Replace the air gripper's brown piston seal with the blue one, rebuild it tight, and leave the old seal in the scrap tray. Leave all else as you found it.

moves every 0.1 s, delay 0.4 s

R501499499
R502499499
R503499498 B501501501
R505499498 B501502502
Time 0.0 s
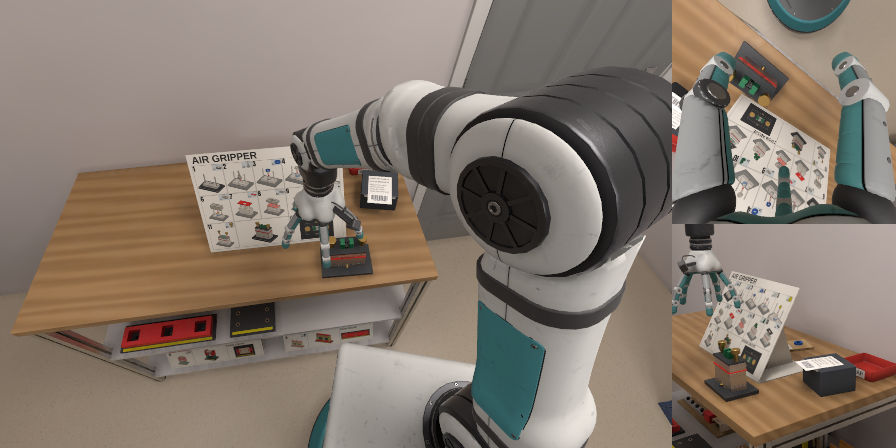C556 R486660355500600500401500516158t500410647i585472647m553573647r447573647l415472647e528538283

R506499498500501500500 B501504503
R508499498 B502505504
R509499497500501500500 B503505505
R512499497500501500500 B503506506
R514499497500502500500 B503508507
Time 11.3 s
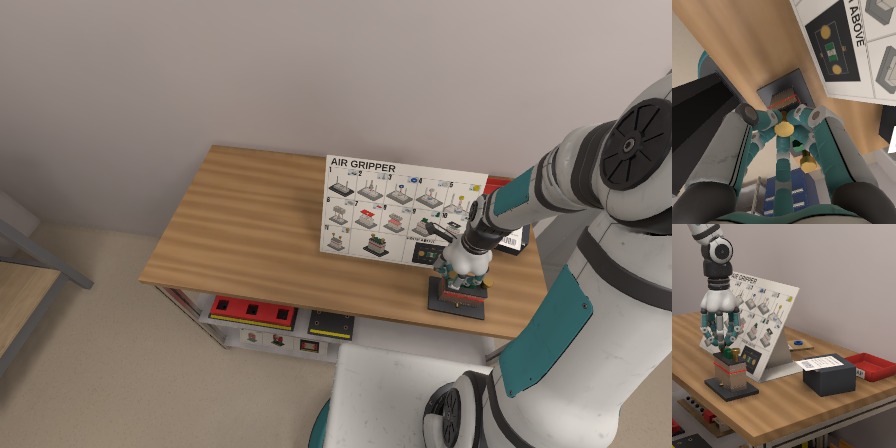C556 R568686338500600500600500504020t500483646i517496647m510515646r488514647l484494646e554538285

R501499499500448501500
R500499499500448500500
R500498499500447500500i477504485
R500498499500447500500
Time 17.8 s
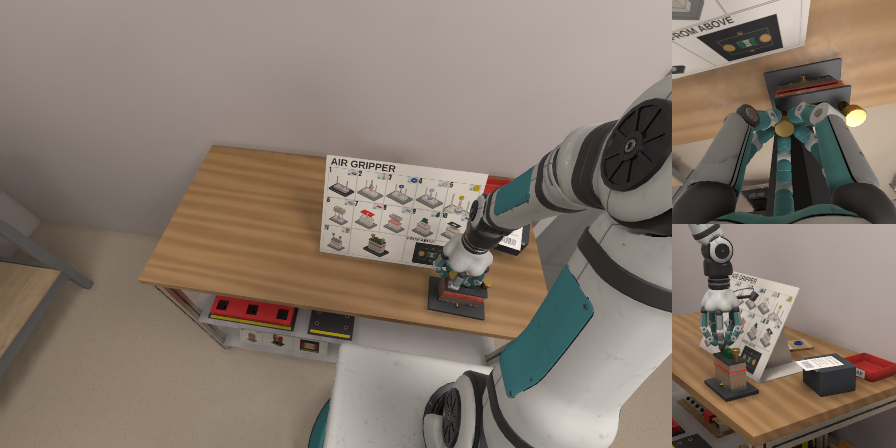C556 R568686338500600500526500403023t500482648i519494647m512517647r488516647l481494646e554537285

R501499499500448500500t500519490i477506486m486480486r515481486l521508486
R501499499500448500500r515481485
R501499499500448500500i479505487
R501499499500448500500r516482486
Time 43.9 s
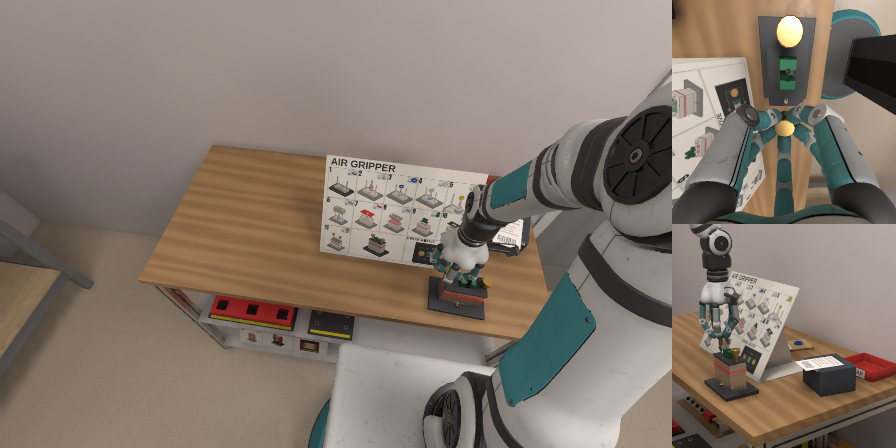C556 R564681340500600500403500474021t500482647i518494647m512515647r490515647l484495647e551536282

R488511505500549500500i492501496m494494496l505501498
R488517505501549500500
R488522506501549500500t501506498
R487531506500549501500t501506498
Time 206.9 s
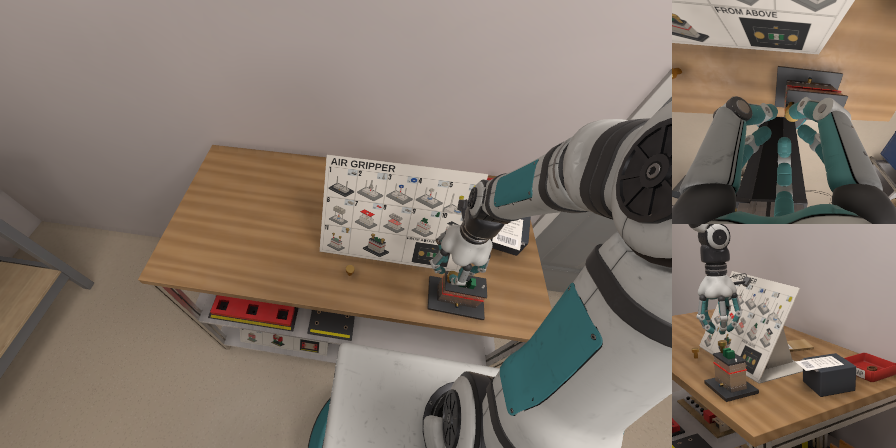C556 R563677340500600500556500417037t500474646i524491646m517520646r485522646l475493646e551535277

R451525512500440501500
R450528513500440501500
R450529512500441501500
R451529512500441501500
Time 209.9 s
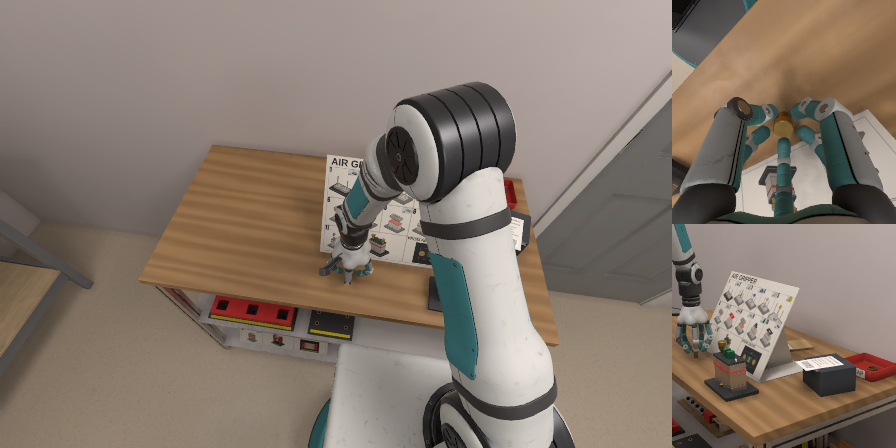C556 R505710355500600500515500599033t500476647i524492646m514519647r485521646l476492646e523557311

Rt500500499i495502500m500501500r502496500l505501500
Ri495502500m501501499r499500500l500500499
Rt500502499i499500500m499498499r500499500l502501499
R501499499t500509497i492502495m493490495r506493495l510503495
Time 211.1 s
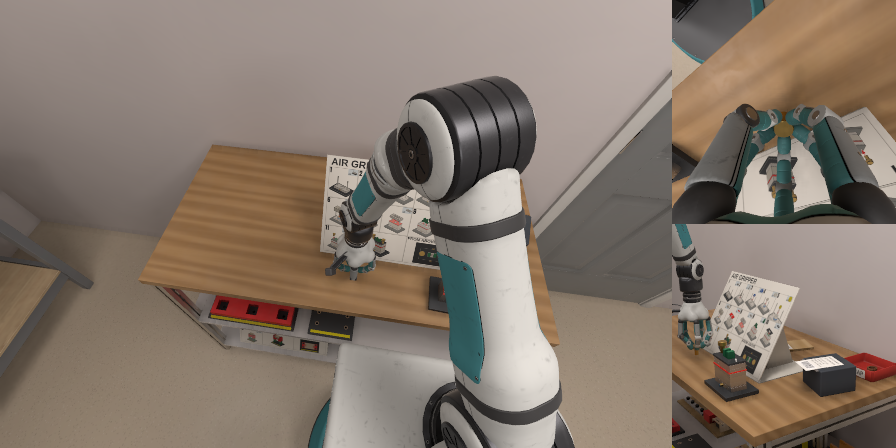C556 R509706354500600500504500600021t500483647i516495646m511514647r489516646l482495646e526553308

R544469488500461499500
R544469488500461499500
R544470488500461499500
R545471488500461499500
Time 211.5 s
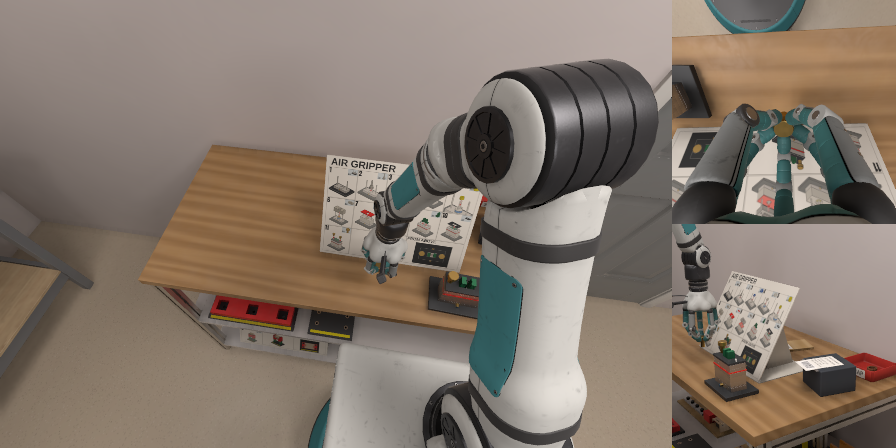C556 R527693349499600500452499588020t500483647i516495646m511514647r489515646l482495646e537543297

R545472488500461499500
R545476488499461499500
R545481489499461499500
R545485489500461499500
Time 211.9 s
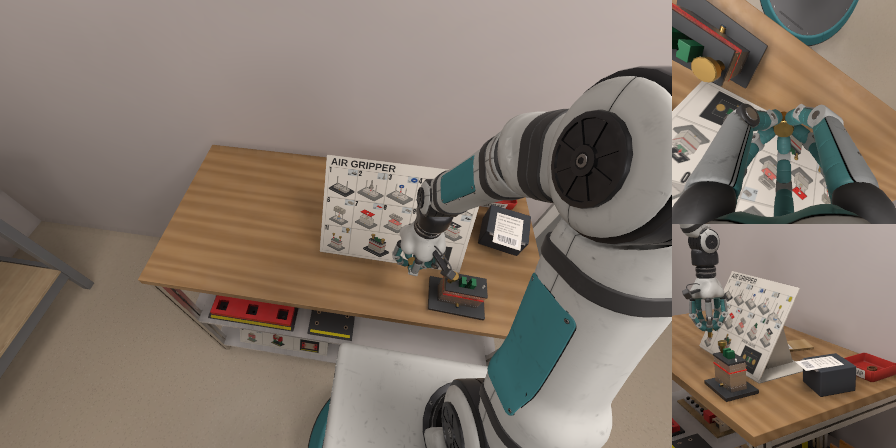C556 R545680345499600500412499547020t500483647i516495646m511514646r489515646l482495646e546536283

R544492489500461499500
R544497489500461499500m484481485l523505486
R542507490500464499500
R536520491500469499500
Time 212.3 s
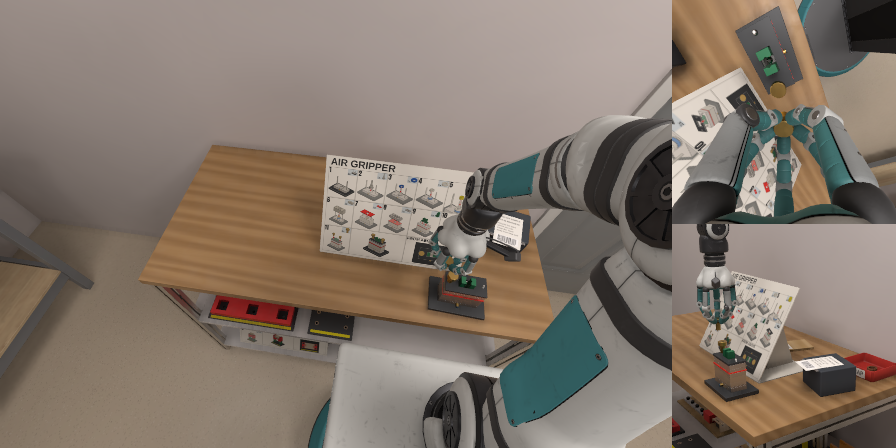C556 R564670340499600500400499491020t500483647i516495646m511514646r489515646l482495646e550533272

R525528493500477499500
R513528496500488499500
R504522498
R501515499
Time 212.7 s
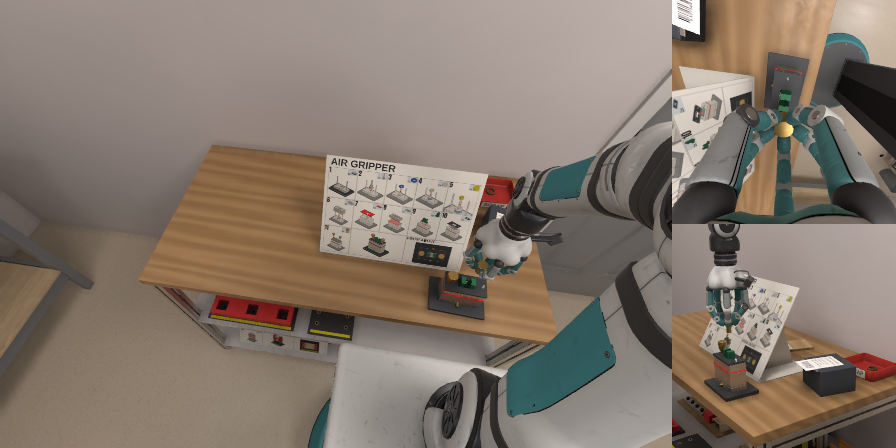C556 R582669335499600500420500440020t500483647i516495646m510514646r489515646l483495646e554533271

R500509499500500500500
hold
hold
hold
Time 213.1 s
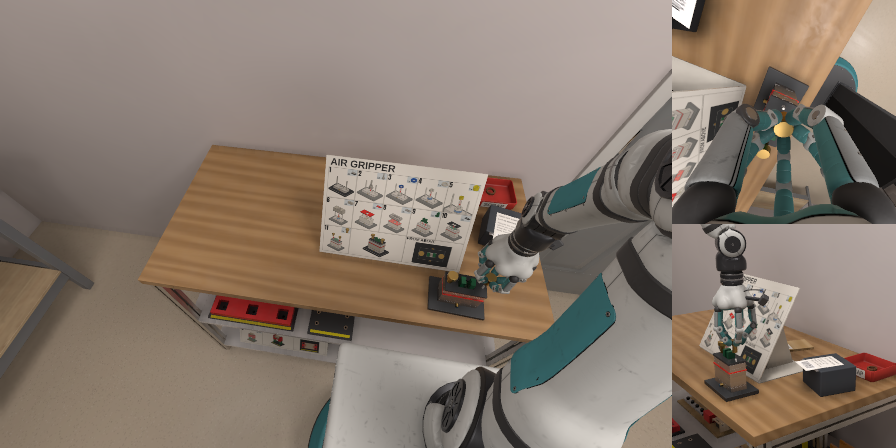C556 R589681333500600500435500424020t500483647i516495646m510514646r489515646l483495646e560537280

R501501499m483481485r513483488
R501503500
R501504500
R501503500
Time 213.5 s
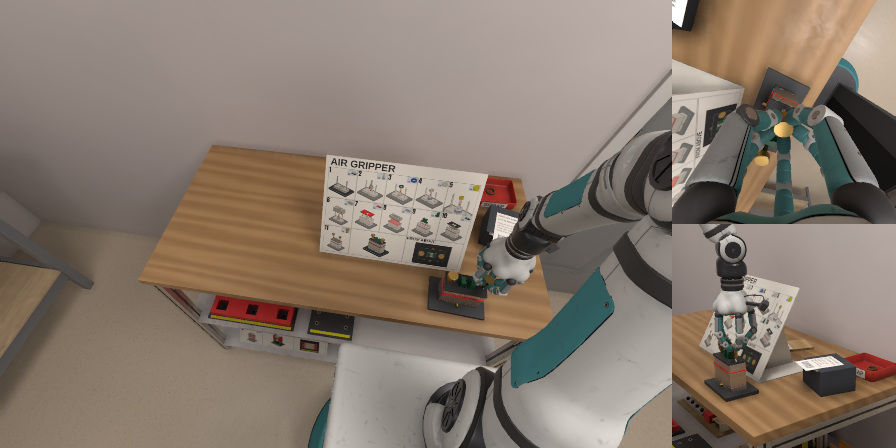C556 R589683334500600500435500424020t500483647i516495646m510514646r489515646l483495646e561537282

hold
hold
hold
R500499499500511500500t500515491i481505488m483481484r513484488l522505487
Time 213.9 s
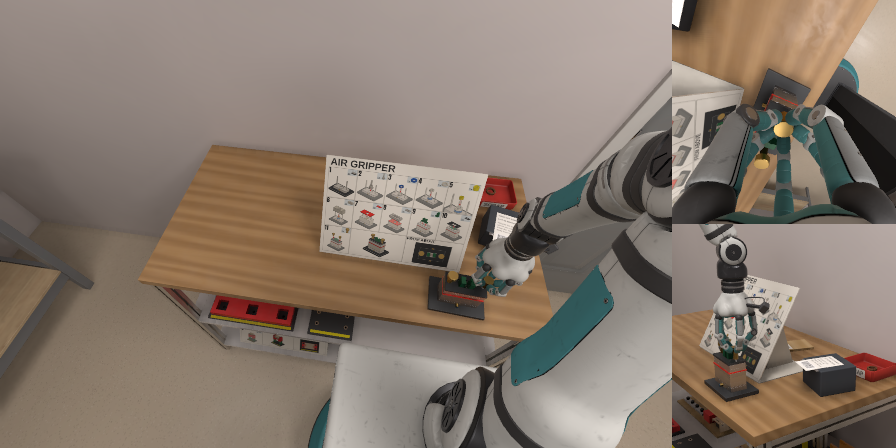C556 R589685334500600500435500424020t500483647i516495646m510514647r489515646l483494646e562538283

R500499499500524500500
R500499499500538500500t499514492i482505489m484482485r513484489l521505488
R500499500500548500500
R501499500500552500500m484483485r512485489l520504488
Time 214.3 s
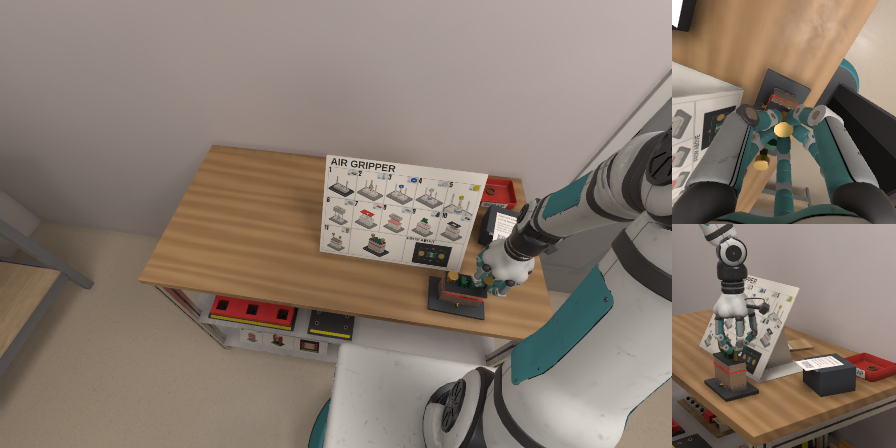C556 R589685334500600500434500425020t500483647i516495646m510514647r489515646l483495646e562538284

R501499500500553500500
R501499500500553499500
R501499500500553499500
R501499500500554500500i483505490m483483486r511485490
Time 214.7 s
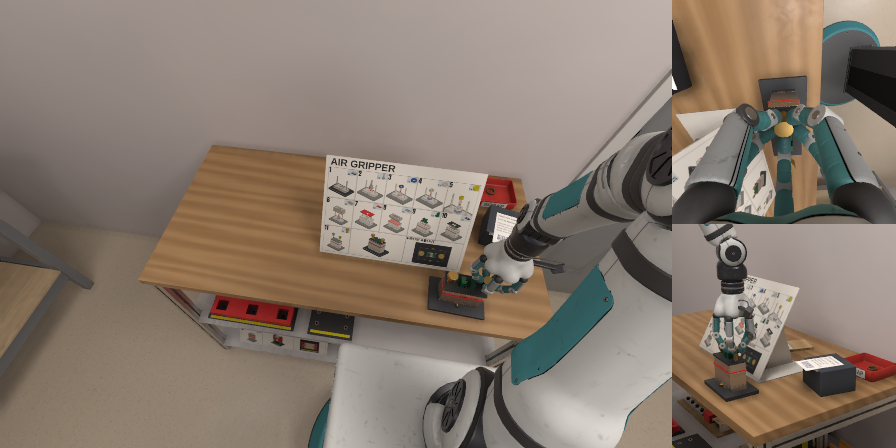C556 R589685334500600500403500475020t500483646i516495646m511514647r489515646l483495646e562538284

R501499500500554500500
R501499500500553500500
R502499500500553500500
R502499500500554500500
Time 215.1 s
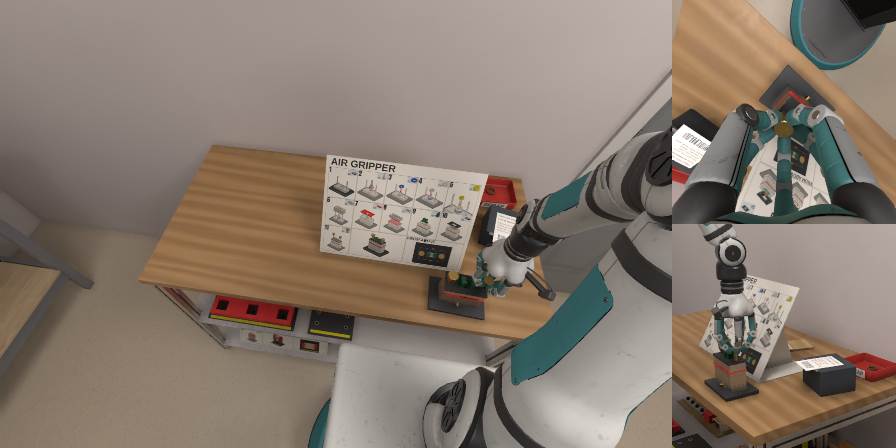C556 R589685334500600500414500551020t500483646i516495646m511514646r489515646l483495646e562538284

R502499500500554500500
R502499500501553500500
R502499500501553500500
R502499499500553500500
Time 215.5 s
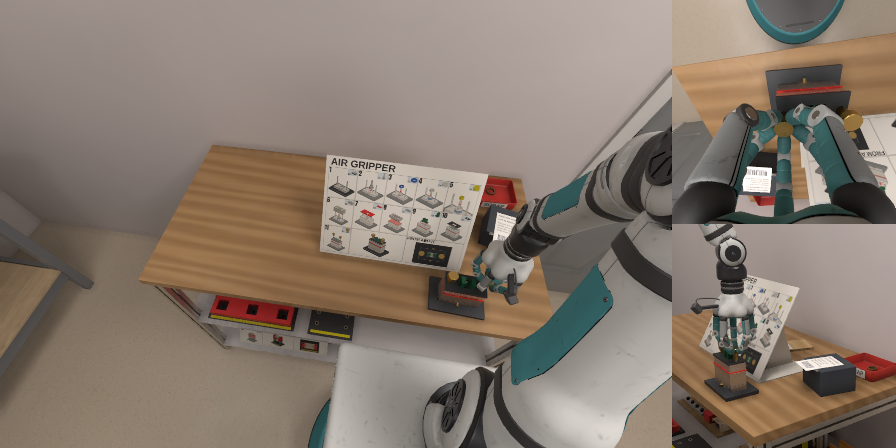C556 R589685334500600500476500597020t500483646i516495646m511514647r489515646l483495646e562538284

R502499499500553500500
R502499499500554500500
R502499499500554500500
R502499499500553500500
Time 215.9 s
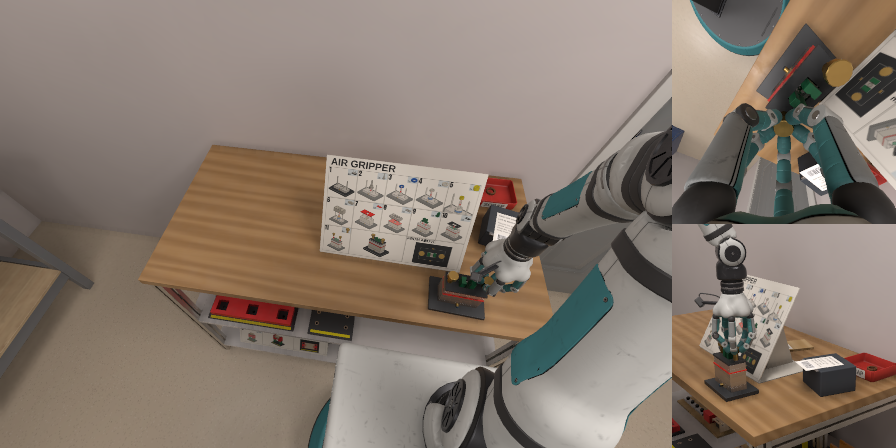C556 R589685334500600500553500585020t500482647i516495646m510514647r489515646l483494646e562538284

R502499499500553500500
R502499499500554500500
R501499498500554500500
R501499498500553500500
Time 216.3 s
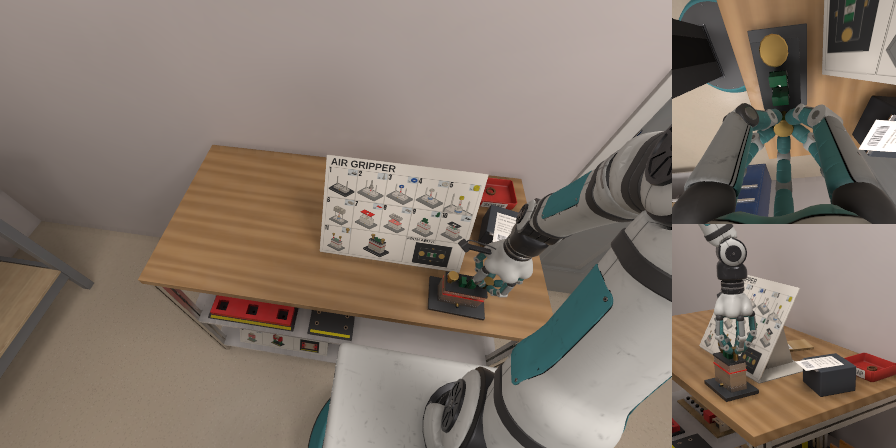C556 R589685334500600500598500522020t500482647i516494646m510514646r489515646l483494646e562538284

R501499498500553500500
R501499499500553499500
R501499499500553499500
R501499499500554500500
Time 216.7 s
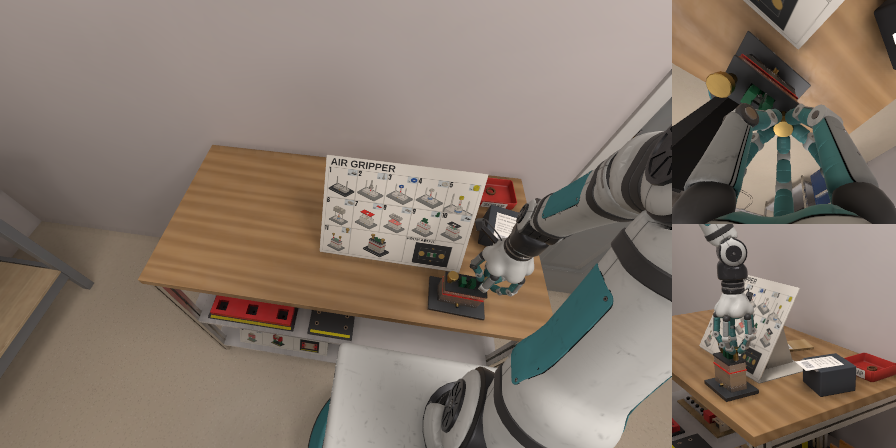C556 R589685334500600500584500446020t500482647i516494646m510514646r489515646l482494646e562538284

R501499499500554500500t499514493m483484485l520504489
R500499499500543500500
R500499499500522500500
R500499499500507500500
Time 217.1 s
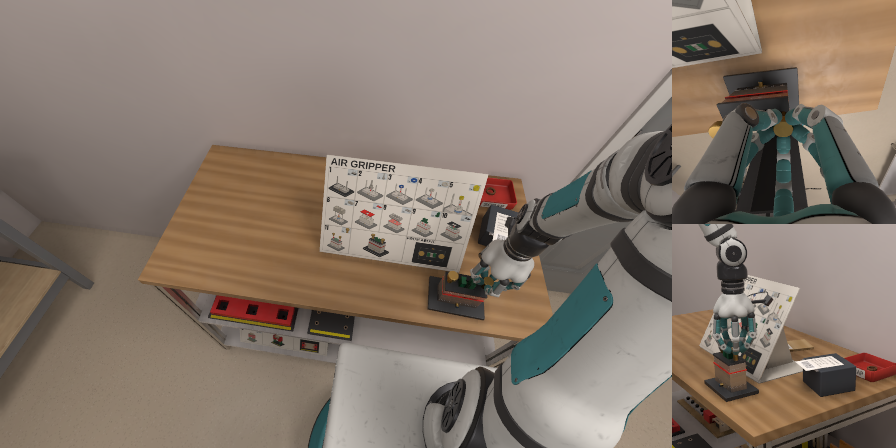C556 R589685334500600500521500402020t500482647i516494646m510514646r488515646l482494646e562538284

hold
hold
R500499499500498500500t500508496i491503495m490490493r507492495l512503494
R500499499500497500500t500501500i499500500m499499500r501499500l501500500
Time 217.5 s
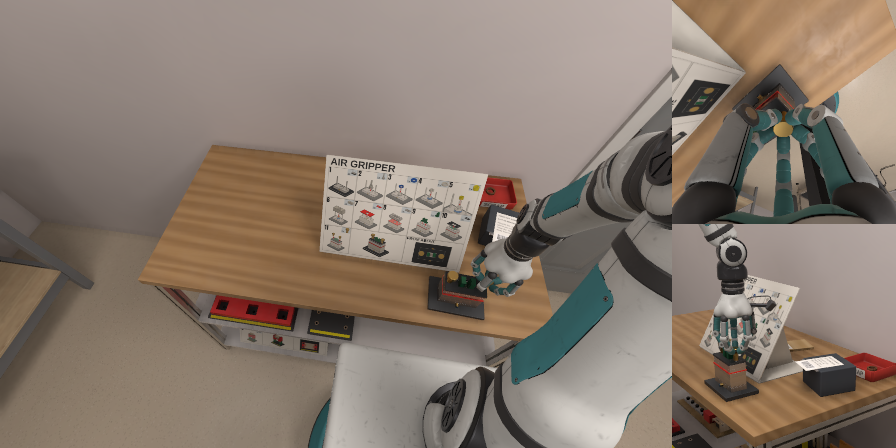C556 R589685334500600500472500404020t500482647i516495646m510514646r488515646l482494647e562538284

R500499499500497500500t500499500i501500500m500501500r500501500l499500500
R500500499500496500500
R500500499500487500500t500499499i500500499m500500499r500500499l499500499
R500500499500476500500i500499499m500500499r500501499
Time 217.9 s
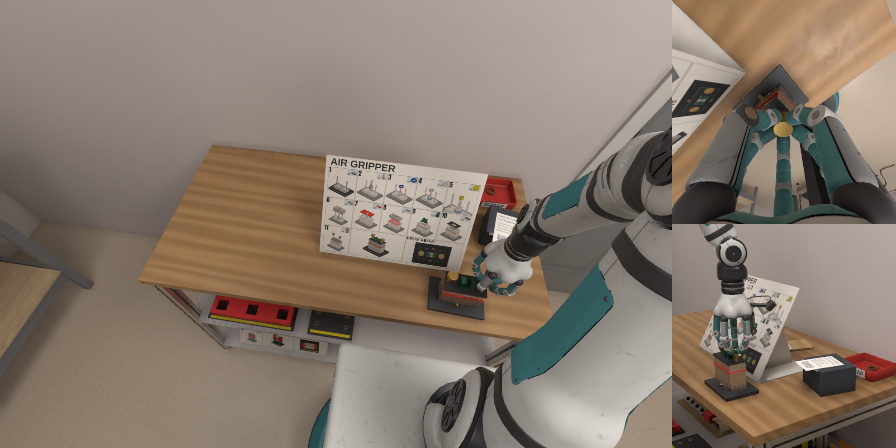C556 R589685334500600500473500404021t500482647i516495646m510514647r488515646l482494647e562538284

R501500499500462500500t500496499i504498499m503503499r498504499l496499499
R501499499500452500500t500496500i504497500l495499500
R500499499500448500500i503498500m503503500r498502500l496499500
R500499499501448500500r500500501l499500501
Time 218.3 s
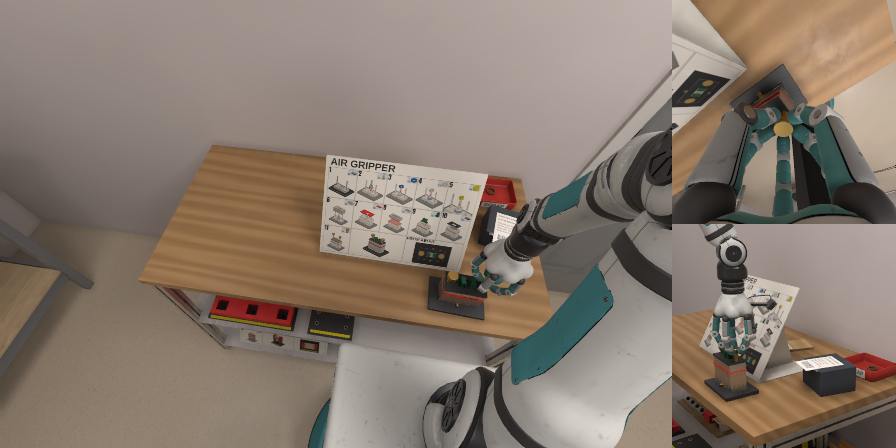C556 R589685334500600500487500401024t500480647i518495646m511516647r487516646l480493647e562538284

R500499499501447500500i501500501l501500500
R500499499500447500500
R500500499500447500500
R501500499500447500500
